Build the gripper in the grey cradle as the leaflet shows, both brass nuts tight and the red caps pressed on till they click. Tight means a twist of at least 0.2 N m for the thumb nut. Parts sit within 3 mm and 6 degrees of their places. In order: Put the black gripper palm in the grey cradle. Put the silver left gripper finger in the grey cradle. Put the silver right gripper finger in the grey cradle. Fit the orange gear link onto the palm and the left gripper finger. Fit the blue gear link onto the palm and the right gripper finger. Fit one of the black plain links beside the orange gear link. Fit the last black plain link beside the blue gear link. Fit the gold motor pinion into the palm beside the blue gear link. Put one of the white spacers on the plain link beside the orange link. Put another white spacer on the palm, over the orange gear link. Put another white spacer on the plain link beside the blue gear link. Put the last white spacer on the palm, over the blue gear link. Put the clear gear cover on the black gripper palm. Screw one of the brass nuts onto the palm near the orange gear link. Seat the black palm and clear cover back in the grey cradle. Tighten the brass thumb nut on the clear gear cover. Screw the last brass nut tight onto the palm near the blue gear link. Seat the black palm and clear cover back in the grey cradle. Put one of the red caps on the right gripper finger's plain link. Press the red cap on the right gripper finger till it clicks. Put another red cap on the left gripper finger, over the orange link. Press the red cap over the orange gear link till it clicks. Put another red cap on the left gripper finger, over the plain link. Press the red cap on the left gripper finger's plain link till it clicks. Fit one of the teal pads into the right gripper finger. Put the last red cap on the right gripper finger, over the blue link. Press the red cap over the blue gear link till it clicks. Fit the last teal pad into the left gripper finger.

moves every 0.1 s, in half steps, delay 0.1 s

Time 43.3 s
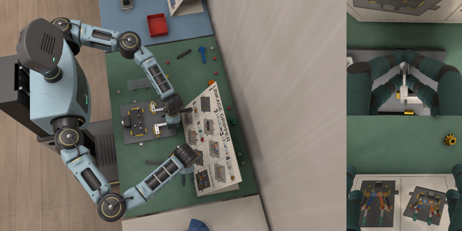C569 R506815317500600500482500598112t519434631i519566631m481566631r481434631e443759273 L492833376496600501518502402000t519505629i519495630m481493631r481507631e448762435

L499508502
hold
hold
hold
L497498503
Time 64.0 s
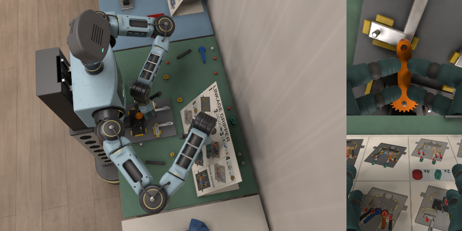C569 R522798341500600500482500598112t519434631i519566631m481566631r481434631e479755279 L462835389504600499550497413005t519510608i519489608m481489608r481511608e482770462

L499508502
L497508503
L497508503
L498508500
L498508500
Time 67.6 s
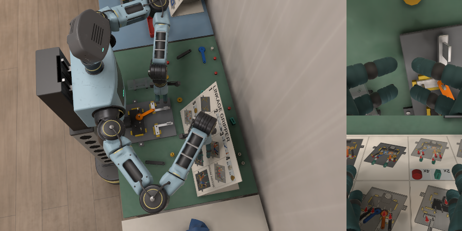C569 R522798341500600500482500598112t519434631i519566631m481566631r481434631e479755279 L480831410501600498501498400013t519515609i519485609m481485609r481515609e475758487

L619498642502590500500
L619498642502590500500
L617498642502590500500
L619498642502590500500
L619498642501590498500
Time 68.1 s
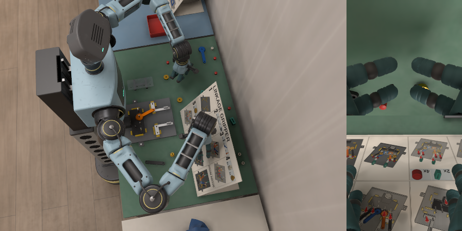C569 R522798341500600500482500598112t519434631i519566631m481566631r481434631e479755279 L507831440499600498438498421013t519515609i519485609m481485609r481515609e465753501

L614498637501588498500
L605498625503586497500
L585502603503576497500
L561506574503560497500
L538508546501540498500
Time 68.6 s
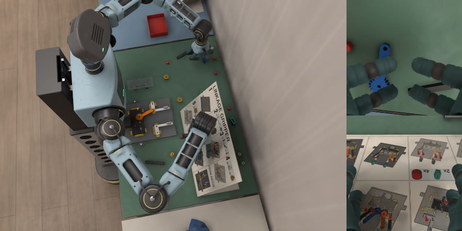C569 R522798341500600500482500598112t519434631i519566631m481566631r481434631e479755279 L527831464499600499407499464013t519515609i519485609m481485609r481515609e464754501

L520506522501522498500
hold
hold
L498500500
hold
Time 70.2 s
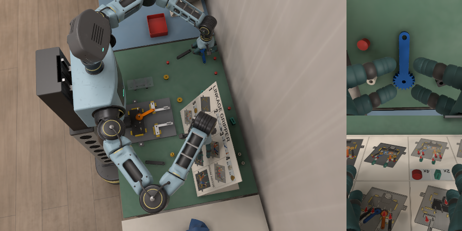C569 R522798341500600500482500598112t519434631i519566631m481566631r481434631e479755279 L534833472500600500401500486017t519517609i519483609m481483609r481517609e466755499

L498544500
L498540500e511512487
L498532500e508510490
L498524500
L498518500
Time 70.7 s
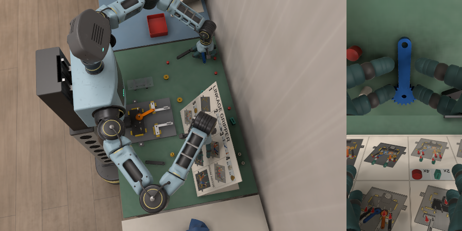C569 R522798341500600500482500598112t519434631i519566631m481566631r481434631e479755279 L534842472500600500401499486019t519518609i519482609m481482609r481518609e467758497

L498512499
L498508499
hold
hold
hold
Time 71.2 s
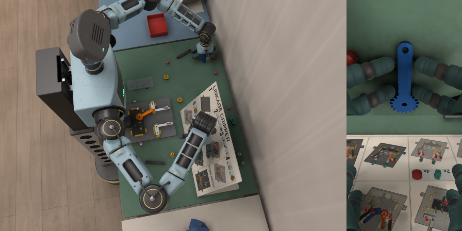C569 R522798341500600500482500598112t519434631i519566631m481566631r481434631e479755279 L534844472500600500401500486019t519518609i519482609m481482609r481518609e468760497

hold
Lt500495500i500505500m500505500r500495500
hold
Lt500495500i500505500m500505500
Lt500495500i500505500m500505500r500495500
Lt500499500i500501499m500501500r500499500
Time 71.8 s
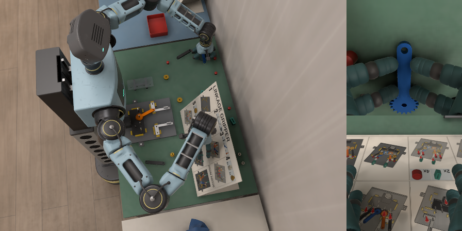C569 R522798341500600500482500598112t519434631i519566631m481566631r481434631e479755279 L534844472500600500401500486011t519513609i519486610m481486609r481514609e468760497

Lt500499498i500504497m500503497r500497498
Lt500498498i500505496m500504497r500497497
Lt500498498m500504497
Li500503498m500503498
Lm500502499
Lt500498500m500502500r500498500
Li500503499m500502499r500498499
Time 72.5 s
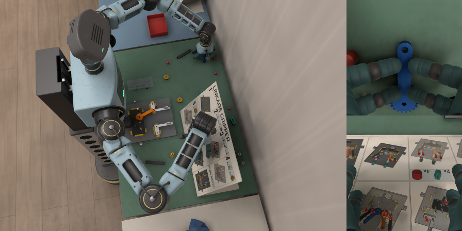C569 R522798341500600500482500598112t519434631i519566631m481566631r481434631e479755279 L534844472500600500401500486006t519512608i519489607m481489607r481511607e468760497

Lt500498500m500503499r500497499
Lt500498499i500504498m500504498r500496498
Lt500497499i500505498m500505498r500495498
Li500505497
hold
L499498502
L499488502
L498466500
L498436500
L495420497
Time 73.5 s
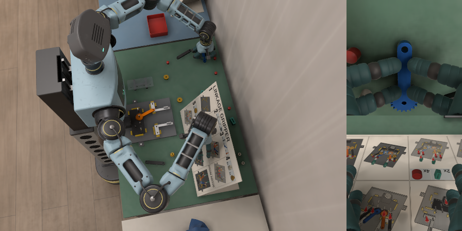C569 R523798341500600500482500598112t519434631i519566631m481566631r481434631e479755279 L534841472500600500401500486005t519511608i519489608m481489608r481511608e467759497

L492422494500498500500
L483440480500492500500
L470464460500480500500
L450482430500470500500
L431492402500460500500
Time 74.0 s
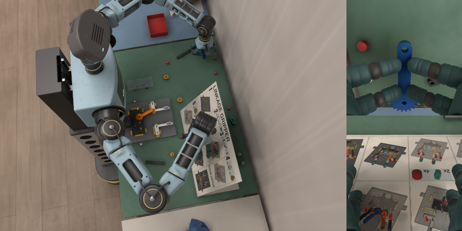C569 R522798341500600500482500598112t519434631i519566631m481566631r481434631e479755279 L531829468501600500402501480005t519511608i519489608m481489608r481511608e465753500

L413496379500454502500
L403498365499452502500e515492486
L397498356499450502500e525494475
L395498355498450500500e536494462
L394500353498448500500e542500453
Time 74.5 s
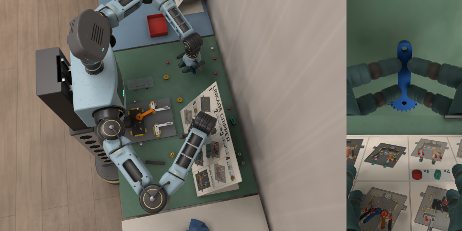C569 R522798341500600500482500598112t519434631i519566631m481566631r481434631e479755279 L517829446501600500411501454005t519511608i519489608m481490608r481511608e466751499

L394500353498448500500e550508436
L392500353499450502500i500505497m500505496r500495495
L394498353499450502500
L394500353498450500500
L394498353498450500500
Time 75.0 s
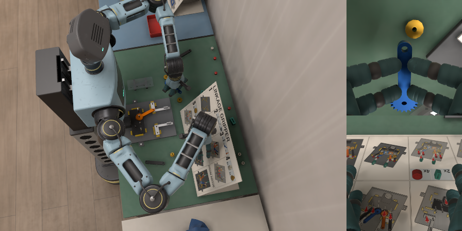C569 R522798341500600500482500598112t519434631i519566631m481566631r481434631e479755279 L494829414500600501435501424005t519511608i519489608m481490608r481511608e476752487

L395498355498448500500
L395498355498448500500
L398498362498450500500
L408498374498452500500
L423502397498458500500
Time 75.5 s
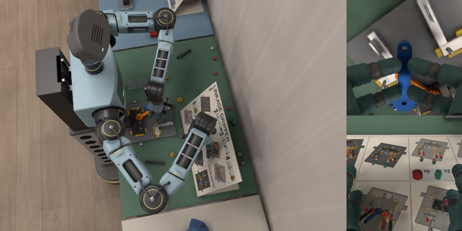C569 R522798341500600500482500598112t519434631i519566631m481566631r481434631e479754279 L476829388500600501462501407005t519511608i519490608m481490608r481511608e485758462

L445506425498468499500
L464508453498478499500
hold
L490502492
hold
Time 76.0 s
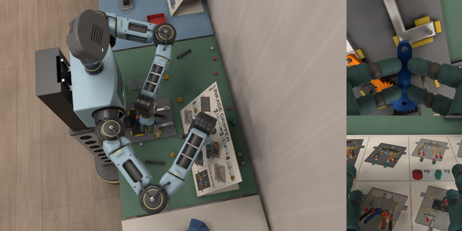C569 R522798341500600500482500598112t519434631i519566631m481566631r481434631e479755279 L466830373500600501483501401005t519511608i519490608m481490608r481511608e485762446

hold
hold
L498502500498500500500
L498506500496500499500
L498508500
L499508502
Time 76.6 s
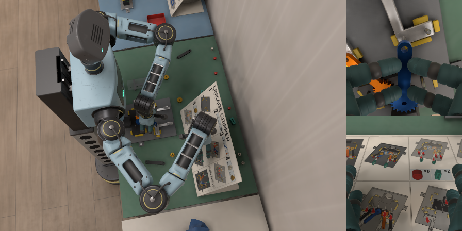C569 R522798341500600500482500598112t519434631i519566631m481566631r481434631e479755279 L465830372500600499483499401005t519511608i519489608m481490608r481511608e485762446

L499508502
L499508502
hold
L496504501
L496502501
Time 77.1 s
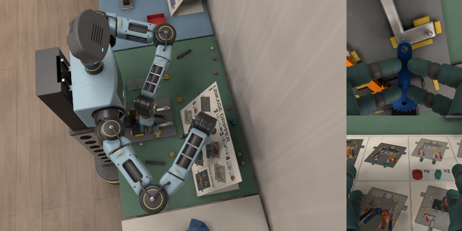C569 R522798341500600500482500598112t519434631i519566631m481566631r481434631e479755279 L465832373501600499483499401005t519511608i519490608m481490608r481511608e485763446

hold
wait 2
L499504502
L499508502500498500500
L499510502
L498508500
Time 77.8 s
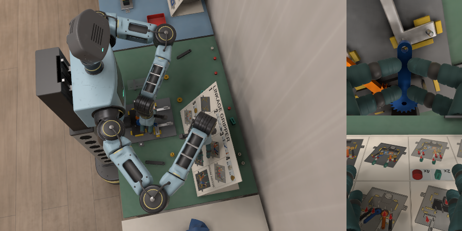C569 R522798341500600500482500598112t519434631i519566631m481566631r481434631e479755279 L465833373501600498484499401005t519511608i519489608m481490608r481511608e485764446

L498508500
L498506500
hold
L499502502
hold
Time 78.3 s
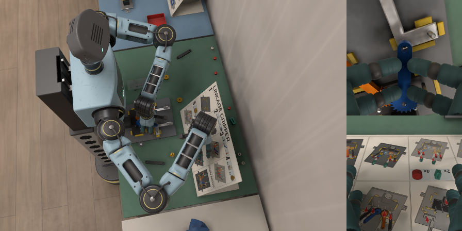C569 R522798341500600500482500598112t519434631i519566631m481566631r481434631e479755279 L465835373501600498484499401005t519511608i519489608m481489608r481511608e484764446

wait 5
L497500503
hold
hold
hold
L498502500
L498506500
L498508500
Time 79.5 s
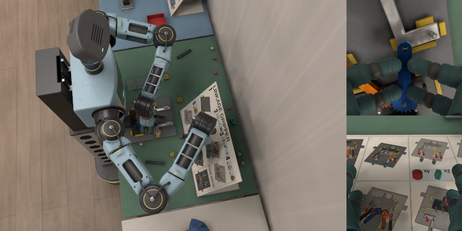C569 R522798341500600500482500598112t519434631i519566631m481566631r481434631e479755279 L465835373501600499484499401005t519511608i519489608m481489608r481511608e484764446

L498508500
L499508502
L499506502498500499500
L499506502
L498508500
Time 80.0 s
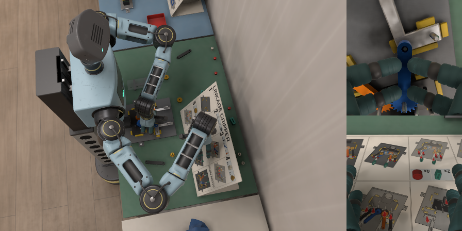C569 R522798341500600500482500598112t519434631i519566631m481566631r481434631e479755279 L465837373501600498484498401005t519511608i519490608m481489608r481511608e484765446

L498508500t500497497m500504497r500495497
L499508502
L497506503
L497506503
hold
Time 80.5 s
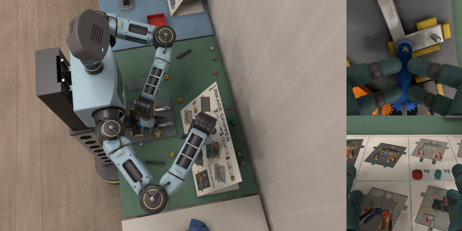C569 R522798341500600500482500598112t519434631i519566631m481566631r481434631e479755279 L465838373501600498484498401005t519511608i519490608m481489608r481511608e484766446

hold
hold
Lt500498498i500504497m500503498r500496498
Lt500499499i500501499m500501499r500499499
Lt500501500i500499500m500499500r500501500
Lt500503500i500497500m500497500r500503500
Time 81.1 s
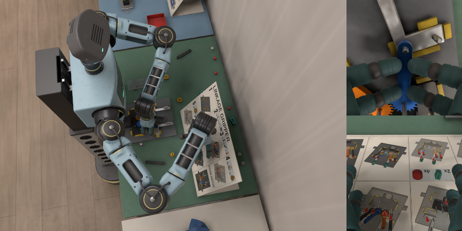C569 R522798341500600500482500598112t519434631i519566631m481566631r481434631e479755279 L465839373501600498484498401005t519511608i519490608m481489608r481511608e484766446

hold
L498498500i500497501m500497501
Lt500501501i500498501r500502501
Lt500501501i500498501m500498501
L498496500
L498488500
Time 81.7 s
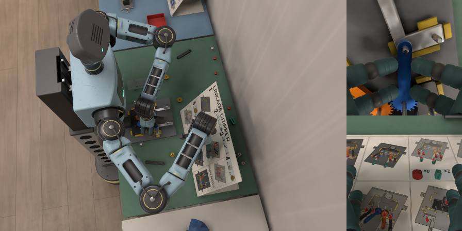C569 R522798341500600500482500598112t519434631i519566631m481566631r481434631e479755279 L465839373501600498484498401012t519514609i519486609m481486609r481514608e484766446

L499478502
L499464504
L502454508
L512458522
L523468544502500500500
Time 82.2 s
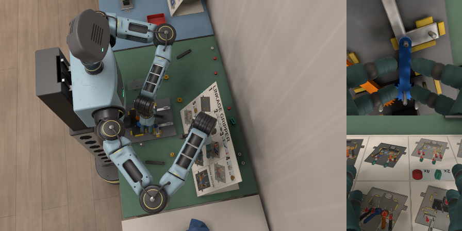C569 R522798341500600500482500598112t519434631i519566631m481566631r481434631e479755279 L465834373501600497484498401013t519515609i519485609m481485609r481515609e485764447

L543474574
L560476601
L575476622
L583474636
L589474645
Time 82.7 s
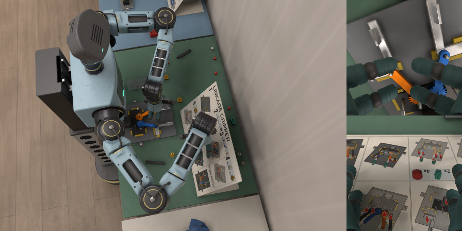C569 R522798341500600500482500598112t519434631i519566631m481566631r481434631e479755279 L476828390501600498484498401013t519515609i519485609m481485609r481515609e485759463

L588472649
L590472649
L590472651504500499500
L590472651
L590472651
